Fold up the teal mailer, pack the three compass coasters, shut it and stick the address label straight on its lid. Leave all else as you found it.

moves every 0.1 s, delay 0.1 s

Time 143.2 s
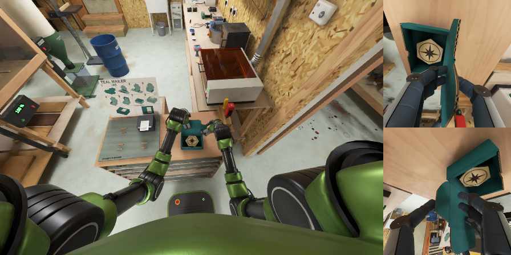C558 R521689367453580536444505417040t500471646i512528647m488528647e552657248 L493685370525597505491498600000t500507644i512494645m488493646e452652271

R499499493
R498500488501500500500
R497500483502501500500
R495501480505503499500t500501500
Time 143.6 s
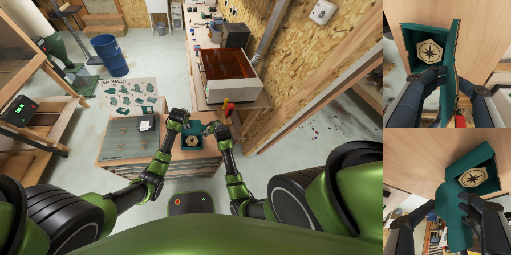C558 R521689365453580537444506417041t500470646i512528647m488528647e553657246 L493685370525597505491498600000t500507644i512494645m488493646e452652271

R492502478508506498500
R487503477510508497500
R482503479512508497500t500504499
R478503484513508497500t500505499
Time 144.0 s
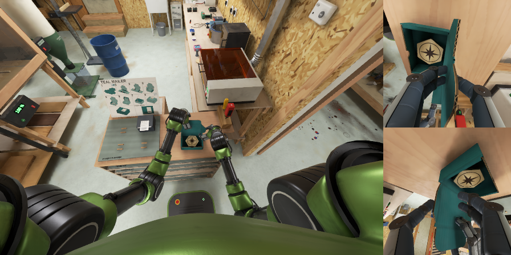C558 R518689358458578547439514422043t500468646i512528647m488528647e556656237 L493685370525597505491498600000t500507644i512494645m488493646e452652271

R474503490513508497500
R473502496512507498500t500506499
R474502501509504499500
R477501505506502499500
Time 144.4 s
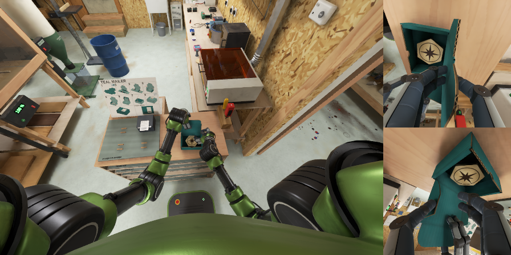C558 R510690355465571561433527431041t500470646i512528647m488528647e561655234 L493685370525597505491498600000t500507644i512494645m488493646e452652271

R480500508t500504499
R484500510
R488500510
R492500509
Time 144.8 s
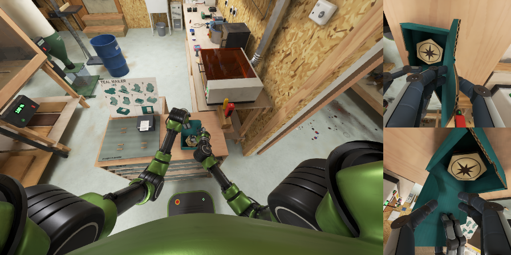C558 R504690358467569564433530432037t500474645i512528647m488528647e561656239 L493685370525597505491498600000t500507644i512494645m488493645e452652271

R495500507t500500501
R497500506t500499501
R498500506t500498501
R499500506t500497501
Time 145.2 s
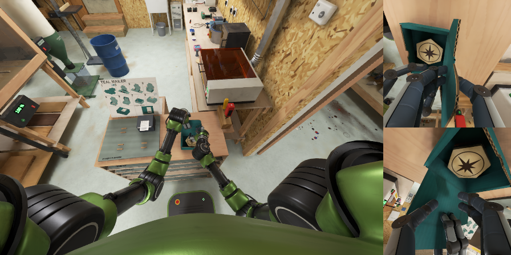C558 R503691360466569564433530432037t500474645i512528647m488528647e559657241 L493685370525597505491498600000t500507644i512494645m488493645e452652271

hold
R501500497t500496501
R505499487t500494501
R509499477
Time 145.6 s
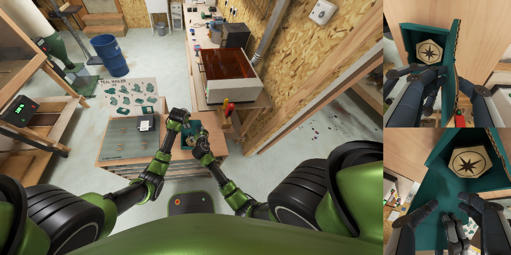C558 R503691360466569564433530432038t500474645i512528647m488528647e558657242 L493685370525597505491497600000t500508644i512494645m488493645e452652271

R511499469t500495500
R509499472t500497500
R504499482
R501499492t500501500
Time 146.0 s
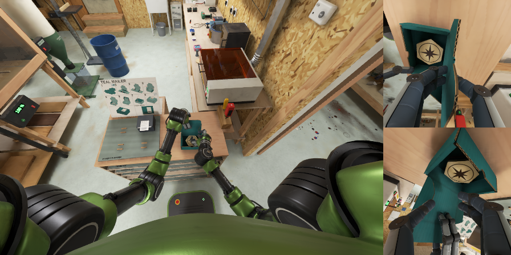C558 R506690352466569564433530432043t500468646i512528647m488528647e563655236 L493685370525597505491497600000t500508644i512494645m488493645e452652271

Rt500502500
Rt500503500
hold
hold
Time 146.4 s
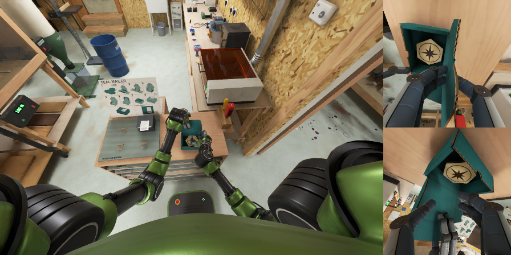C558 R506690351466569564433530432041t500470646i512528647m488528647e565655234 L493685370525597505491497600000t500508644i512494645m488493645e452652271

R500500500
hold
L499506498t500489494i500509496m500509496
L499502499498500501500t500501500i500501500m500501500
R500493500495496499500i500499500m500499500 L499500499t500501500i500499500m500499500
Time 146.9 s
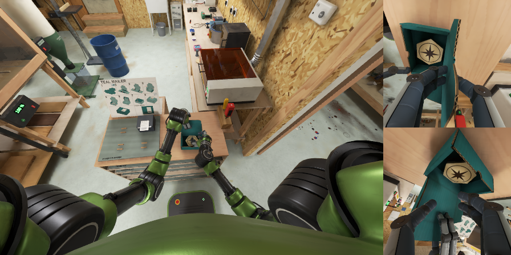C558 R506690351466569564433530432040t500471646i512528647m488528647e565655234 L493685370525597505491498600000t500508644i512494645m488493645e452652271

R501481501488488496500 Lt500502500i500497500m500497500
R502470502483482493500 L486500498502500496500t500503500i500496500m500496500
R502465501482479492500 L462500497506499488500t500508500i500490500m500491500
R501463501481477491500t500501500i500499500m500499500 L443502495512495481500t500517501i500482501m500483501
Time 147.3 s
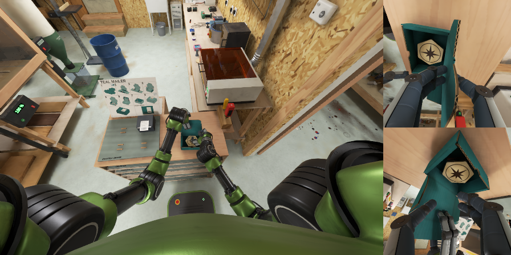C558 R507686350463577552441524423039t500471646i512528647m488528647e562655234 L492685369525597503491499600003t500511644i512491646m488490646e452652270

R500462501480475491500 L438504493517490478500t500515501i500483501m500484501
R499460504479474490500t500502500i500499500m500499500 L448506492517484480500
R499461508480475490500i500499500m500499500 L465506492512479483500
R498463516484478490500 L482507493504474487500t500502500
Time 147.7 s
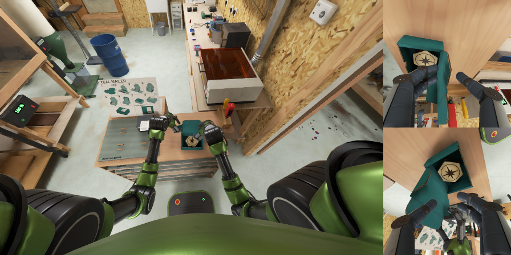C558 R507674351461589523465509407038t500472646i512527647m488527647e554657247 L475686368544587521480487597036t500527645i512474647m488474647e444656255

R497469525489482491500 L495509494496468488500
R494472537495486491500 L501507495493470490500
R490474549500489491500 L501504496494479494500
R489483547503492492500
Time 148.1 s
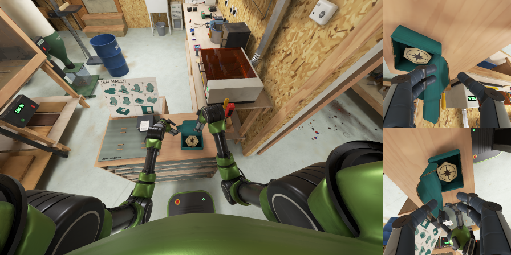C558 R506663358469595502487497401036t500473646i512526647m488526647e545655270 L470689366547580536449492585039t500529645i512472647m488472647e442657246

R492501530503495494500
R497520512t500503499i500499499m500498499
R500533501t500509497i500494498m500493498
R501539497t500505500i500495500m500495500
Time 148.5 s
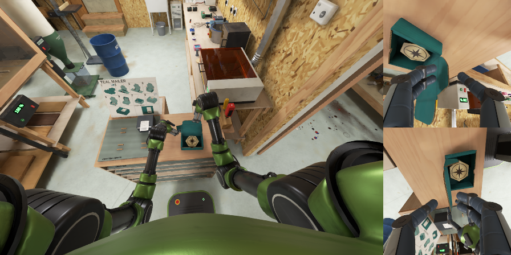C558 R504662370476597501495500400035t500474646i512526646m488526647e541652281 L470689366546580538441495581040t500529645i512472647m488472647e443657245

R501543496t500503501
R501542497t500508501i500491501m500491501
R500538498t500503500i500498500m500498500 L500500500
R500529498t500510497i500492498m500492498
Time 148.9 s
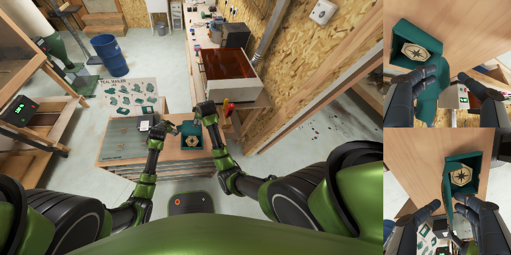C558 R504675370476597502495501400022t500481646i512520646m488520647e543654275 L470689366546580538441495581040t500529645i512472647m488472647e442657246

R500520498t500505500i500495500m500495500
R500511498t500503501i500496501m500496501
R500505498t500502501i500497501m500497501
Rt500504500i500496500m500495500
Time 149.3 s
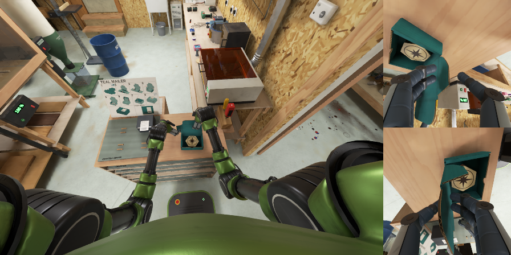C558 R504684369476597502495501400008t500488645i512514646m488513647e544654272 L470689366546580538441495581040t500529645i512472647m488472647e443657246

R500500499t500505500i500495500m500494500
Rt500504500i500495500m500495500
Rt500499500i500495500m500499500
Rt500502499i500498499m500497498 L503499499
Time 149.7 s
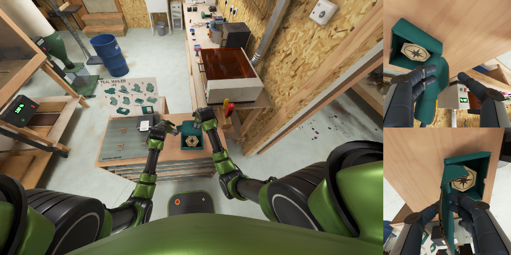C558 R504684369476597502495501400001t500491646i512509647m488510647e544655272 L470689366546580538441495581040t500529645i512472647m488472647e443657246

Rt500512494i500492496m500490495 L508499499
R500503499t500521489i500486493m500483492 L512499498
R501509498t500525485i500483491m500480490 L515500498
R501511498t500523486 L513499498
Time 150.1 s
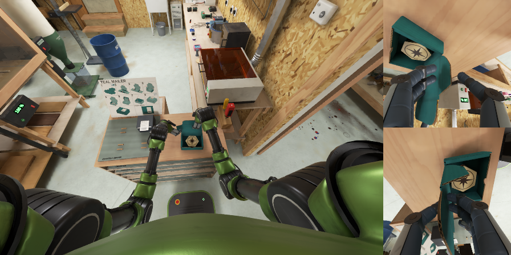C558 R504684369476597502495501400000t500493645i512507646m488508646e544655272 L472689366546580538441495581040t500529645i512472647m488472647e443657246

Rt500522487 L509499498
R501510498
R501510498499500500500i500483492
hold
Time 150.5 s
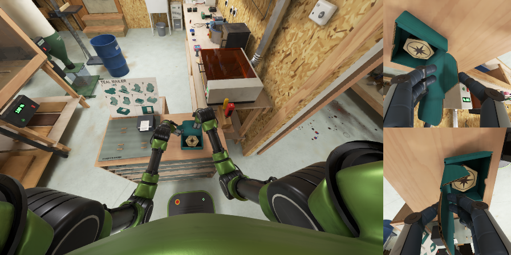C558 R504685370476597503495502400000t500493644i512507645m488508646e544655273 L475689366546580538441495581040t500529645i512472647m488472647e443657247

hold
hold
hold
L501500496
L502500491
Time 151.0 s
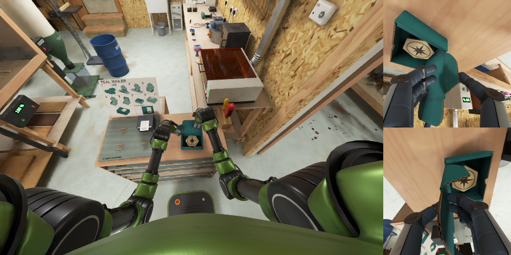C558 R504685370475597503495502400000t500493644i512507645m488508646e544655273 L476689366546580538441495581040t500529645i512472647m488472647e443657247

L503500485502499500500
L504500482503498501500
L507501479507496502500
L511502478509493503500t500498500
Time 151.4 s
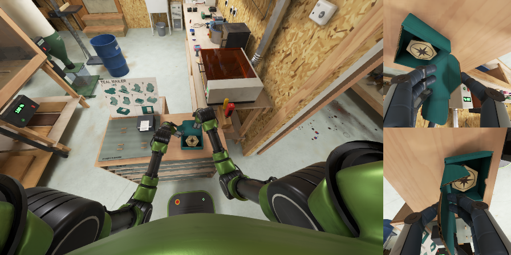C558 R504685370475597503495502400000t500494644i512507645m488508646e544655273 L476689362545580540440494580041t500531645i512472647m488472647e442657243

L517502479511492503500
L521503482512492503500t500496500
L525503488513492503500t500495500
L527503493513493503500t500494499
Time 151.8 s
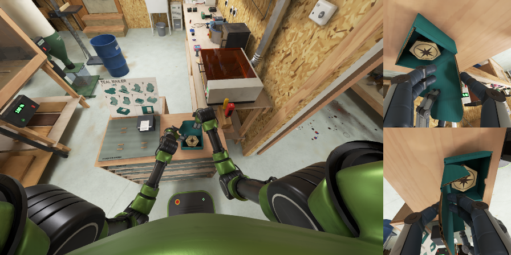C558 R504685370475597503495502400000t500494644i512507645m488508646e544655273 L481689356539576552434483574043t500533646i512472647m488472647e439657235

L527502499511494503500t500493499
L525501504
L521500509t500494499
L518500511
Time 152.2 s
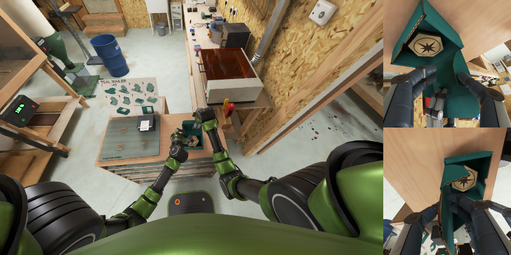C558 R504685370475597503495502400000t500494644i512507645m488508646e545655273 L488690355532570564430472566040t500529646i512472647m488472647e438657235

L513500511501500500500
L509501510t500499500
L506501508t500501500
L504500506t500502500
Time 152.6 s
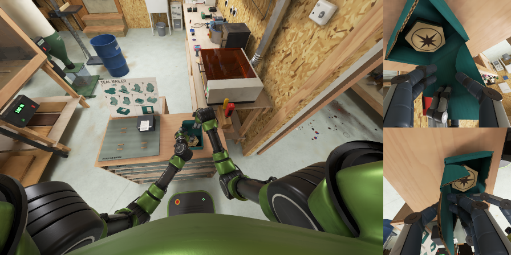C558 R504685370475597503495502400000t500493644i512507645m488508646e544655273 L493690359531569565430471565036t500525645i512472647m488472647e440657239

L503500506t500503500
L502500507t500504501
Lt500504501
L500500502t500505501
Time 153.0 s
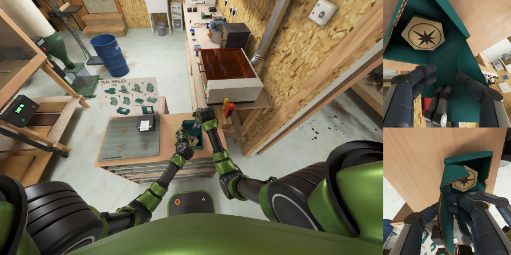C558 R504685370475597503495502400000t500493644i512506645m488508646e544655273 L494690361531569565430471565036t500525644i512472647m488472647e442657241

L497499493t500506501
L494499483
L491499473t500506501
L491499468t500504501
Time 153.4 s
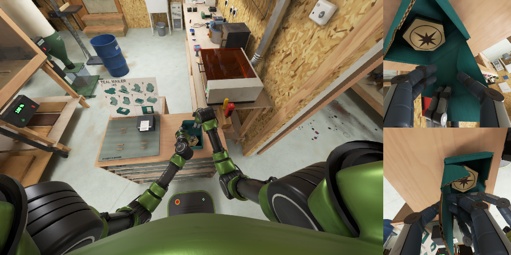C558 R503685370475597503495502400000t500493644i512506645m488507646e544655273 L493690359531569565430471565039t500529645i512472647m488472647e440657239

L494499476
L497499487
Lt500498500
Lt500497500
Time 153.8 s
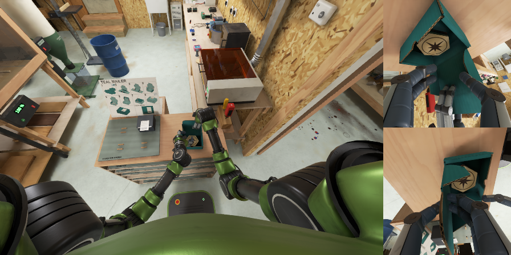C558 R504685370475597503495502400000t500493644i512506645m488508646e544655273 L491690351531569565430471565043t500533646i512472647m488472647e436657234

hold
hold
Lt500499499
hold
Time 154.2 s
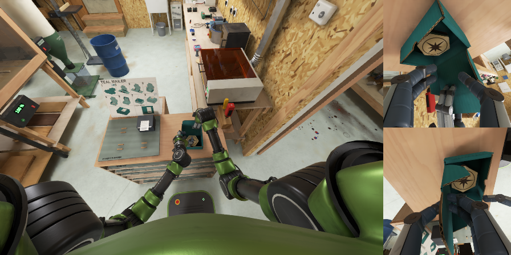C558 R504685370475597503495502400000t500493644i512506645m488508646e544655273 L491690351531569565430471565041t500530646i512472647m488472647e436657233

L501501500
hold
hold
hold
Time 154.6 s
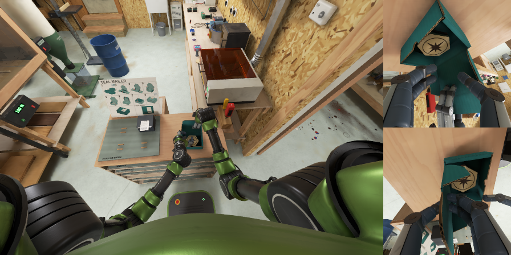C558 R504685370475597503495502400000t500493644i512506645m488508646e544655273 L491690351531569565430471565040t500529645i512472647m488472647e436657233

L486500501493507500500t500504500i500495500m500495500
Rt500521489i500484493m500482492 L472500501487514500500
L463499502485519499500t500512500i500488500m500488500
Rt500520489i500485493m500483492 L463499502486519498500t500504500i500496500m500496500
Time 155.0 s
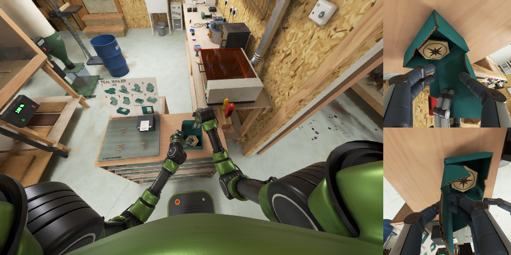C558 R503685370475597503495502400000t500493644i512506645m488508646e544655273 L486691351537575555436477573047t500532645i512468647m488468647e436657232

Rt500520490m500483493 L464502503486518496500t500512500i500491500m500491500
L463507503485516494500t500519500i500485500m500485500
Rt500519490i500486494 L466511503485514490500t500528499i500477500m500477500
L469515503486512488500t500522500i500475500m500478500
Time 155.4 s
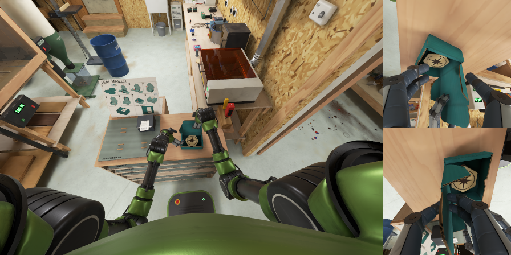C558 R504685370475597503495502400000t500493644i512507645m488508646e544655273 L474692351550580533451494587078t500549646i512454647m488454647e440657232

L471518504486510486500t500521499i500474498m500474498
R501509498t500515493i500489495m500487495 L473521504487509485500t500519497i500476495m500475495
R501504498500500499500t500505498i500496499m500496499 L481521504490508487500t500516496i500484495
R502500497t500499500i500501500m500501500 L493520505494508491500
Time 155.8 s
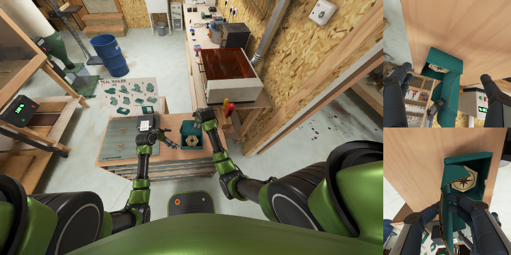C558 R504685370475597503495502400000t500493644i512507645m488508646e544655273 L464698352565574515462515591126t500577644i512423645m488423645e442657240

R502499497t500498500i500502500m500502500 L508521506500508495500
R502498498500501499500t500497500i500503500m500503500 L518521506503508498500m500499499
R501490498499502494500t500496500i500504500m500504500 L518516503504505500500
R500481499498503488500t500493500i500507500m500506500
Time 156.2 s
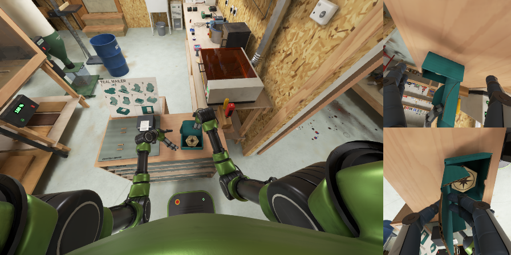C558 R504685369476597503494502400003t500490644i512509646m488511646e545655271 L467705353571570507472518594126t500584641i512418642m488418642e442657246

R498476500497503485500t500494501i500506501
R498476500497504485500i500505501m500504500
R498476501496504484500t500498501
R499476500496504484500
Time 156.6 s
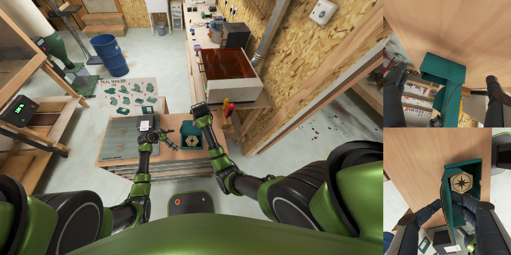C558 R504678369492600501491500400015t500483645i512516646m488516646e541653277 L468707353571570508473517595126t500584641i512418642m488418642e442657246

R499481500497503488500t500499500
R500489499498502493500t500499500 L503501499501501500500
L515507499504504500500
L529514499507507501500
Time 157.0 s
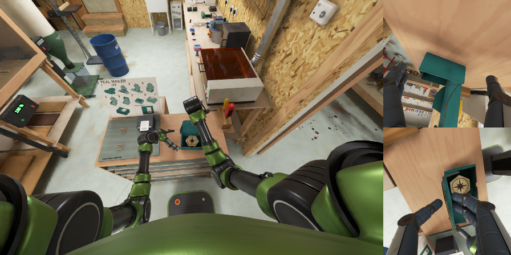C558 R504672369505600497487498401017t500482645i512517646m488517646e536650282 L469707353571570508474516595126t500584641i512418642m488418642e442657246

L538518499508508501500
L540517499507507501500
L535512499
L529507499503502500500t500491504i500505503m500505503
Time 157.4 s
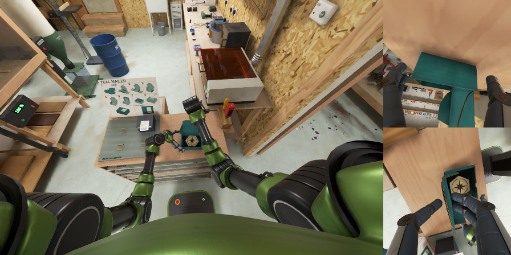C558 R504672369505600497487498401017t500482645i512517646m488517646e535650283 L480712353570571507482508598126t500584641i512418642m488418642e442657246

L518503499t500483504i500513504m500513504
Lt500488503i500513504m500513504
L503501499t500503499i500506502
Lt500495502i500505502m500505502
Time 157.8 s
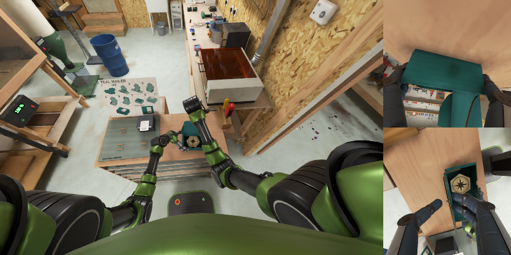C558 R504672369505600497487498401017t500482645i512517646m488517646e535650283 L486714353571570508483506598126t500572644i512428646m488428645e443657247

Lt500482504i500510503m500510503
Lt500471505i500516504m500516504
Lt500471505i500518505m500520505
Rt500504500i500496500m500497500 Lt500475505i500518505m500522505
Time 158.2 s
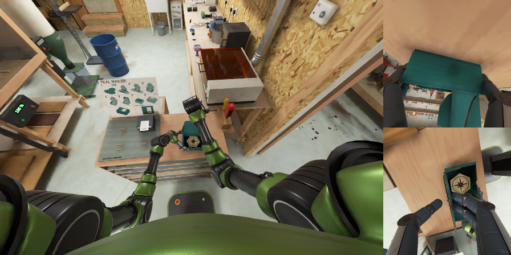C558 R504672369505600497487498401017t500482645i512517646m488517646e535650283 L486714354571570508483507598121t500568646i512431646m488429646e443657247

Rt500505500i500495500m500496500 Lt500476504i500519505
Rt500505500i500495500m500496500
Rt500505500i500495500m500496500
Rt500505500i500495500m500495500
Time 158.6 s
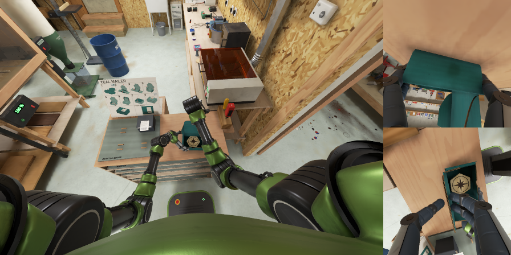C558 R504672369505600497487498401009t500487645i512512647m488514646e535650283 L486714354571570508483507598120t500568646i512431646m488430646e443657247

Rt500505500i500495500
Rt500505500i500495500m500495500 L501500498500500500500
Rt500503499i500498499m500498499
Rt500510495i500492496m500492496
Rt500517490i500487493m500486493
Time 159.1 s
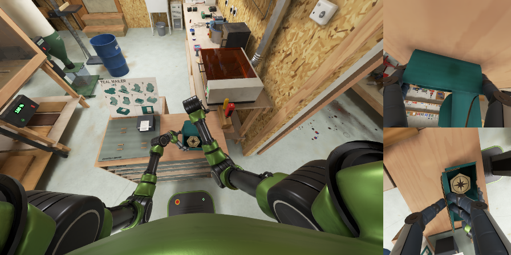C558 R504672369505600497487498401000t500492646i512508647m488510647e535650283 L486714354570571508483507598120t500568646i512431646m488430646e443657247

Rt500519489i500485492m500484492
Ri500485493m500484493
L500500499
Ri500485493
R500499499502500500500
R500500500511500500500
R500501501521500500500
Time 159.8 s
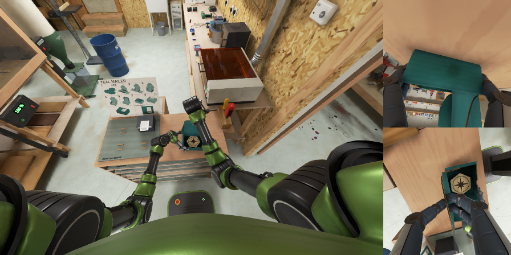C558 R504672369505600498487499401000t500494644i512507646m488509646e535650283 L486714353571570508483507598120t500568646i512431646m488430646e443657247

R501502501529500500500
R501504501532500500500
R501507502534500500500
R501509503534500500500
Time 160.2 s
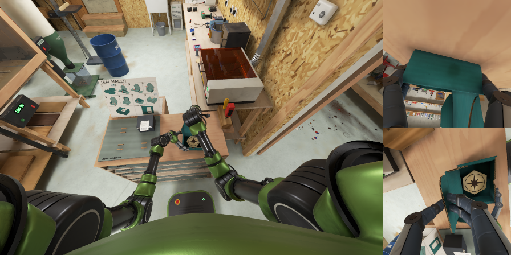C558 R504673371505596528487529405000t500493645i512506646m488509646e540654271 L486714354570571508483507598120t500568646i512432646m488430646e443657247

R501512503534500500500
R501515503534500501500i500487494m500485494
R501518503534500500500
R501521504534499500500
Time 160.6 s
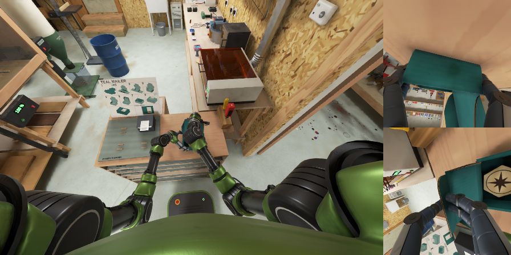C558 R504675374505578562486562423000t500491645i512505645m488508645e548657258 L486714354571570508483507598120t500568646i512432646m488430646e443657248

R501523504533499500500i500489495m500486494 Li500517504m500521504
R500525505533499500500
R500525505533499500500
R500525506534499500500
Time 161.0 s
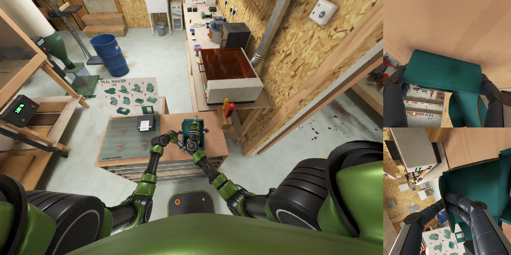C558 R504681376505549587486586452000t500492645i512505645m488508645e552657252 L486714354571571507483507598120t500568646i512432646m488430646e443657248

R500525507534499500500
R499524507534499500500
R499521504529499500500
R498516501521498500500
